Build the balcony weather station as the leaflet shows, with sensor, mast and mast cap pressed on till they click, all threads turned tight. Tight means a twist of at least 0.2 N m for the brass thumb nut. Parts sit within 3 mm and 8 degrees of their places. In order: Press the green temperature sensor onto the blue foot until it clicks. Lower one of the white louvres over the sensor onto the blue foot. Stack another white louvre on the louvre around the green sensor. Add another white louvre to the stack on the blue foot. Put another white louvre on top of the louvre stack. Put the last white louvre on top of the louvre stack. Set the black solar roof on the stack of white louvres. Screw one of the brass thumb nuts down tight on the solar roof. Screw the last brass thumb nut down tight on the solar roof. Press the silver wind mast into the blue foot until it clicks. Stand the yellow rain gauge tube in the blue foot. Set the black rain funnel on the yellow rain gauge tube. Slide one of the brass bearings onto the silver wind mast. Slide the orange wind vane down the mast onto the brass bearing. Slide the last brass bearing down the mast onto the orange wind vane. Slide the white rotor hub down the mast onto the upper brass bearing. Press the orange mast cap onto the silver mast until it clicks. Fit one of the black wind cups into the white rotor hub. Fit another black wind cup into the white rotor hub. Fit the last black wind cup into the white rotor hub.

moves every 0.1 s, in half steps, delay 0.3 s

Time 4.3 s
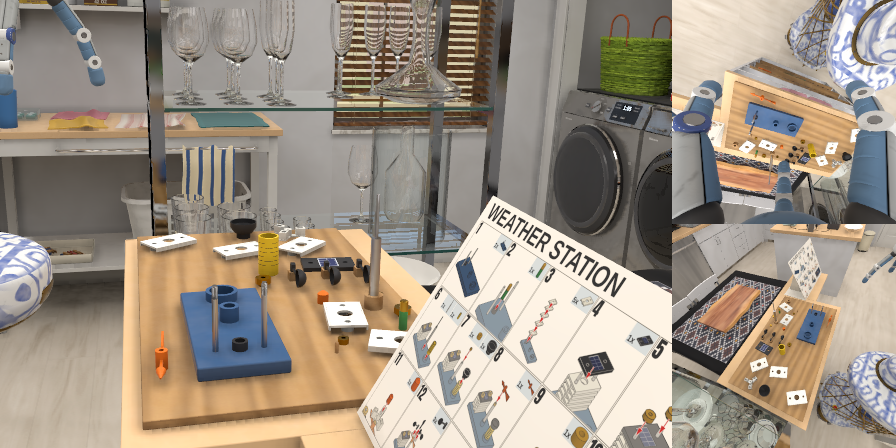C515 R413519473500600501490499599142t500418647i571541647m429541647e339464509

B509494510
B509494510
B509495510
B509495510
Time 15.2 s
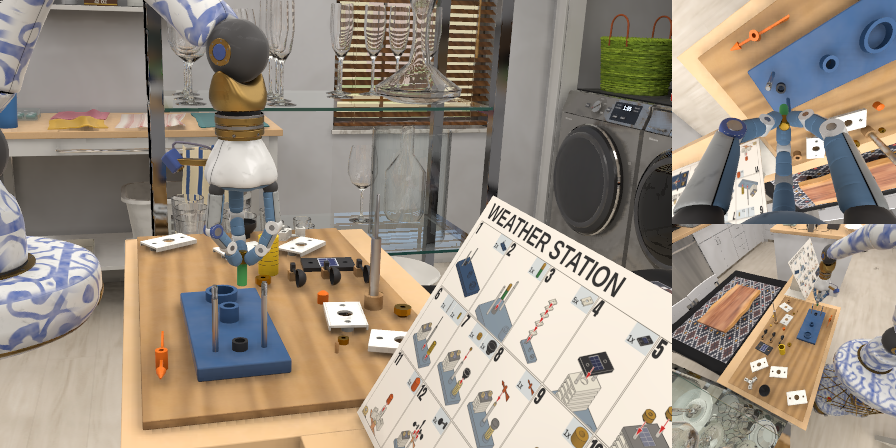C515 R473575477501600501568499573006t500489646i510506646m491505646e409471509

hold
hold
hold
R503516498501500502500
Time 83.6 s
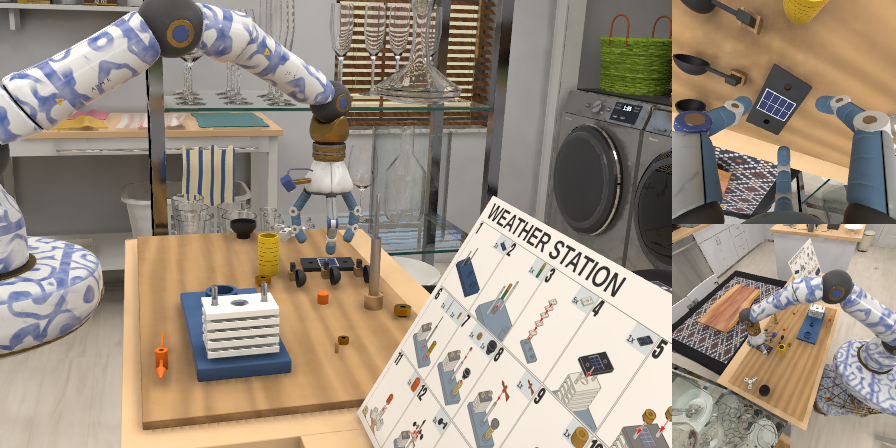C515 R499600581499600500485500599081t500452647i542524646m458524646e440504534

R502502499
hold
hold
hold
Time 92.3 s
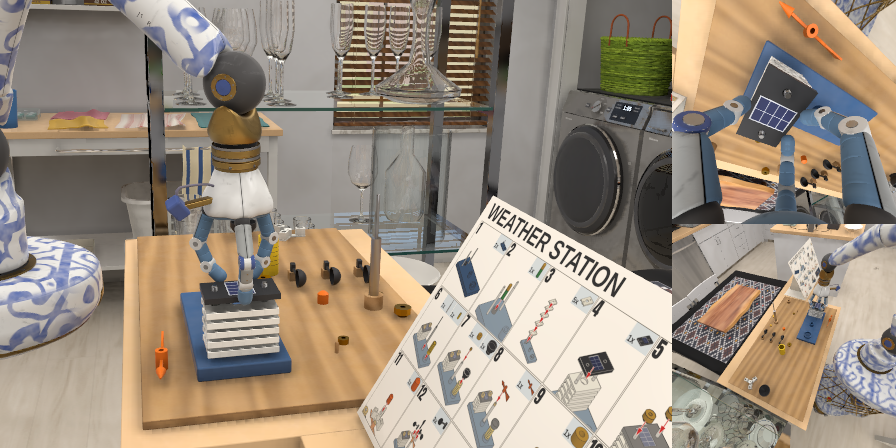C515 R472582480500600509472492596053t500450647i521518644m479518645e406473488

R500510500
R500506500
hold
hold
hold
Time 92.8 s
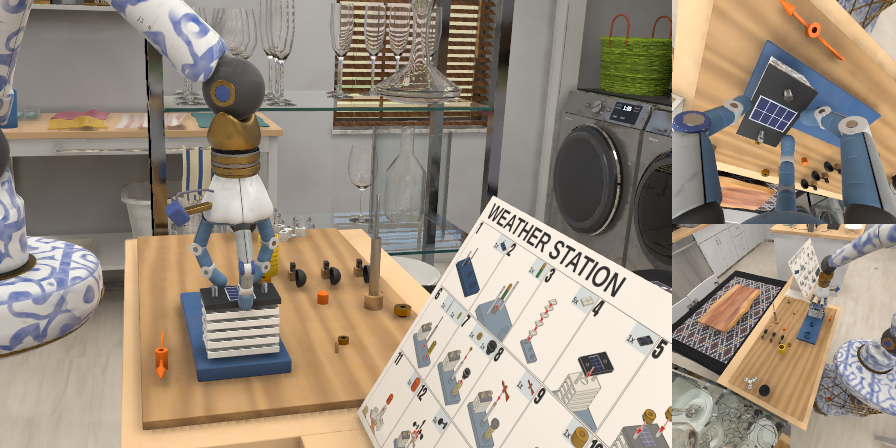C515 R472584480501600508472492596053t500450647i521518644m479518645e407473488

R500502500
R500506500
hold
R500502500
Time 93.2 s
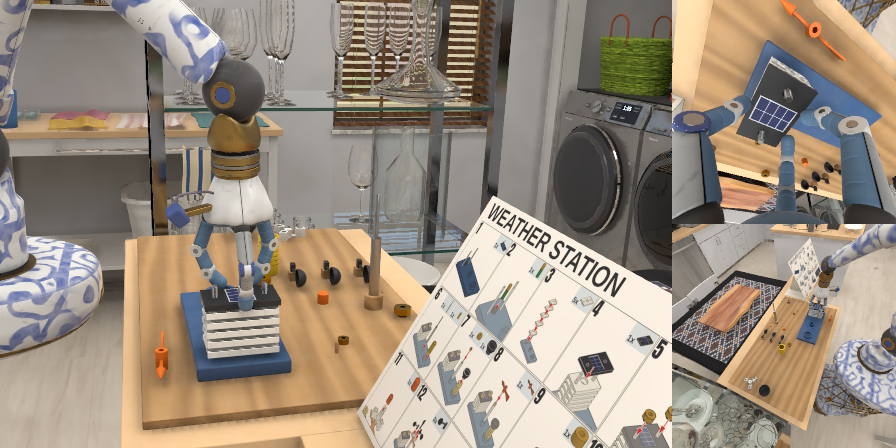C515 R472585480501600508472492596053t500450647i521518644m479518645e407473487

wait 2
Ri496494498m504494497
Rt500509499i502498500m498497499
Rt500503500i514504502m486504502
Rt500498500i522509502m478509502
Ri523509502m478509502
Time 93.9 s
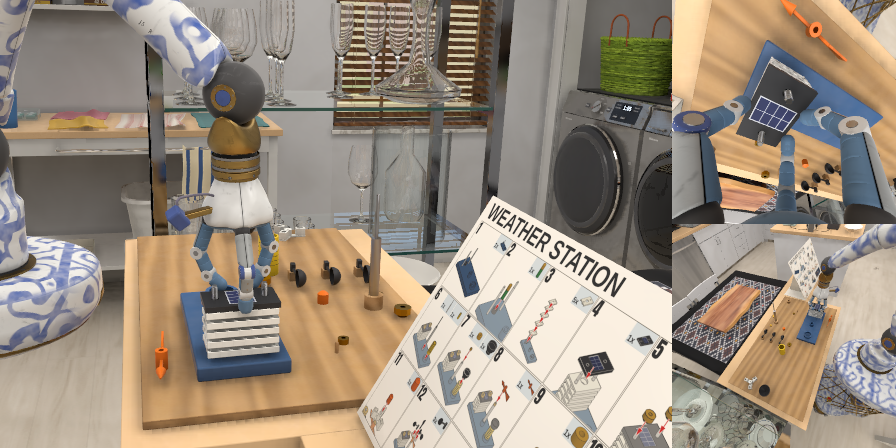C515 R472586480501600508472492596053t500450647i521518644m480518645e408473487

Rt500497500i519506500m486505500
Ri508501500
Rt500499500i501499500m498499500
hold
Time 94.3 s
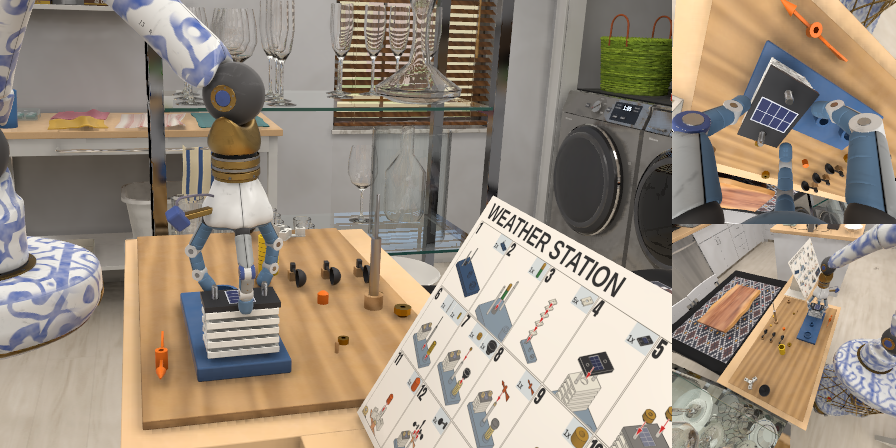C515 R472586480501600508472492596079t500449646i538525646m461525647e408473487

Rt500501500
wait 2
R501480504
R500462514t500503500i497498500m502499500
R500462546t500508500i493496500m507496500
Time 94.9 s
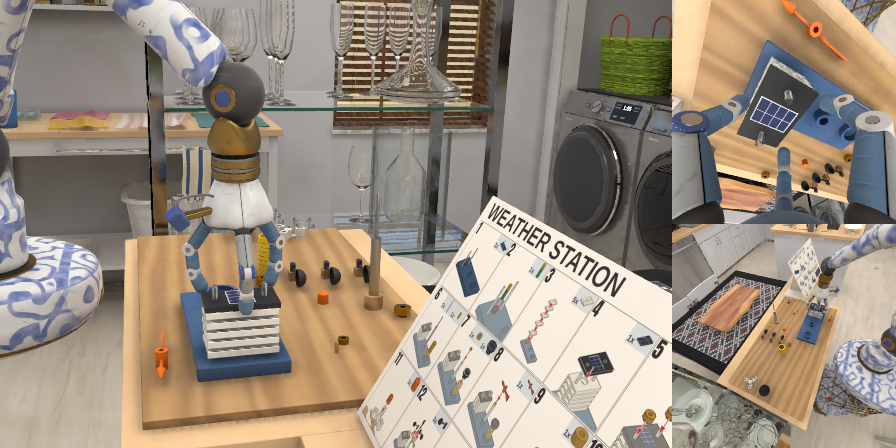C515 R472586480501600508472492596088t500448647i545526646m455526647e408473487

R501474582498502501500t500512500i490494500m510494500
R502494613497502502500t500512500i490494500m510494500
R501508628496502501500t500512500i490494500m511494500
R501520633497502499500t500511500i490494500m511494500
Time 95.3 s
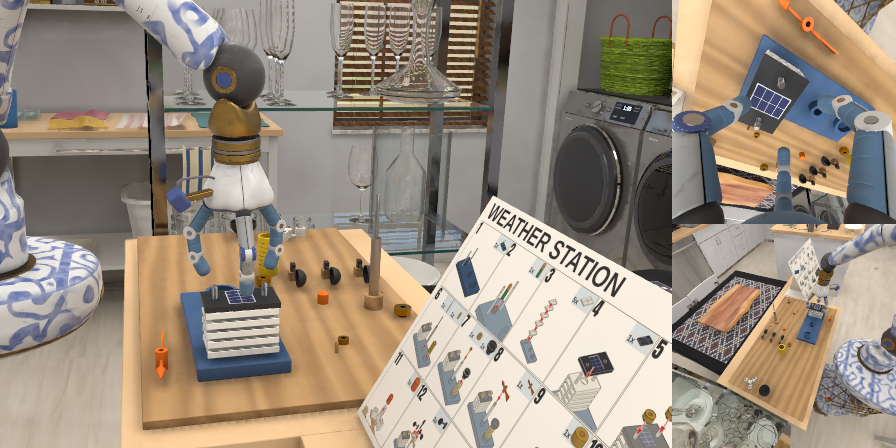C515 R472580484501600508472493596082t500452647i542524646m457524647e405471490

R503526631498502501500t500502499i497498499m504498499
R502532627498502501500t500506499i492495498m508495498
R502538627497502499500t500502500i497498500m503498500
R503546624t500503500i497499500m503498500
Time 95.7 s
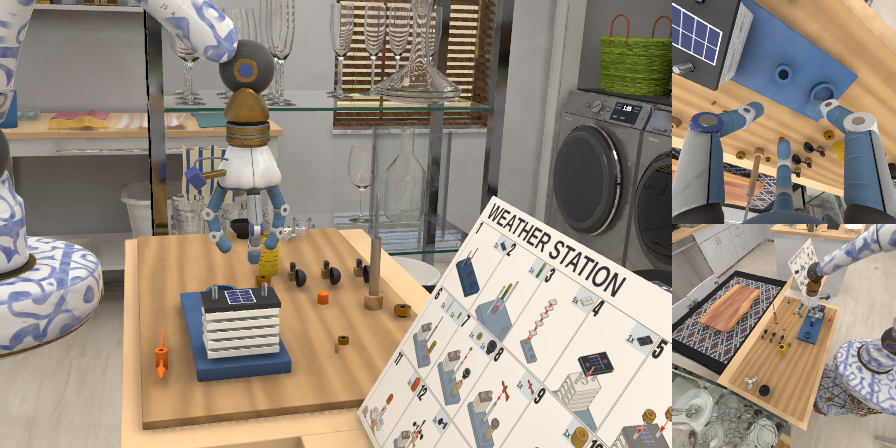C515 R472581511500600504474496596052t500467647i530517647m470517647e406470499

R504552611499502498500t500506498i493496498m508496498
R501552579500502500500t500501500i500500501m501500500
R500550549t500504500i495497499m505497499
R500536522t500497502i503502502m496502502
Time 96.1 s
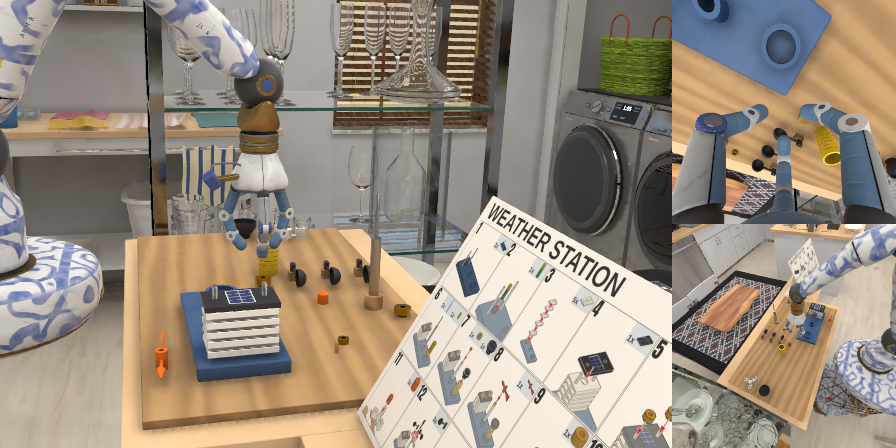C515 R473589538499600502475498597042t500471646i525514646m475514646e416475508

R502522506m496502501
R501512497
hold
hold
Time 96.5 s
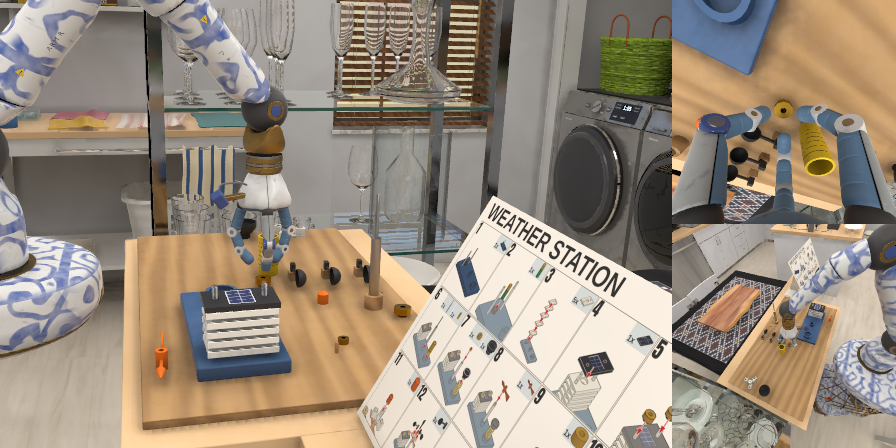C515 R473600550499600501476499597034t500474646i522513646m479512645e424481515

R500500500
hold
hold
R500514500t500504500i497498500m502499500
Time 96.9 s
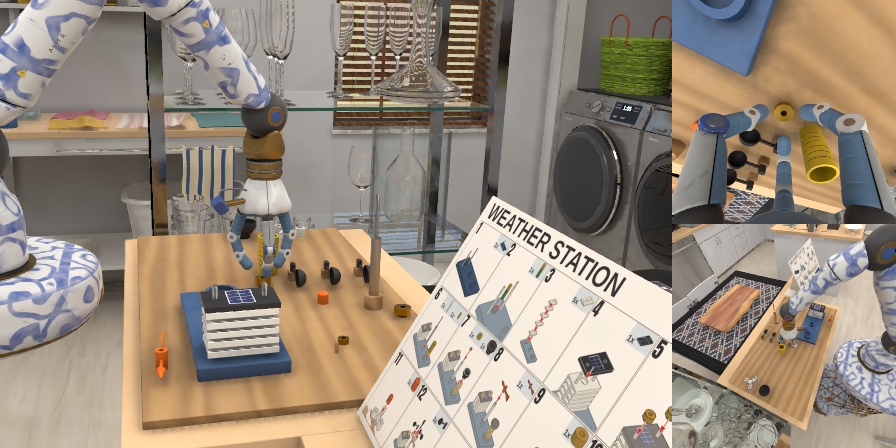C515 R473601550499600501476498597042t500471647i525514647m475514646e425481515

R500528500497500499500t500503499i497498499m502499499
R500528500t500507498i491495497m508495498
R498520501500500500500t500501500i499500500m500500501
Rt500505499i495497498m505497499
Rt500498501i503501501m499501501
